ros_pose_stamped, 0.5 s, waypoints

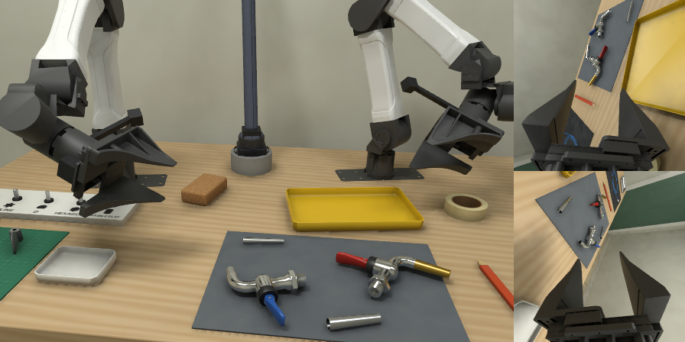R 386 -158 139, 37 84 -39, 20 34 92, 66. L 290 287 136, 64 -61 -46, -60 -3 -80, 75. Camera 1008 -64 404, -92 7 -38, 8 100 0
right_pose: {position: {x: 0.3861, y: -0.1584, z: 0.1387}, orientation: {x: 0.191, y: 0.813, z: 0.541, w: 0.099}}
right_gripper: {position: 0.0660}
left_pose: {position: {x: 0.2899, y: 0.2872, z: 0.1364}, orientation: {x: -0.506, y: 0.689, z: -0.511, w: 0.091}}
left_gripper: {position: 0.0750}

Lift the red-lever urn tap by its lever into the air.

right_pose: {position: {x: 0.4006, y: -0.0813, z: 0.1185}, orientation: {x: -0.029, y: 0.878, z: 0.445, w: 0.174}}
left_pose: {position: {x: 0.3004, y: 0.2661, z: 0.1439}, orientation: {x: -0.330, y: 0.825, z: -0.434, w: 0.152}}
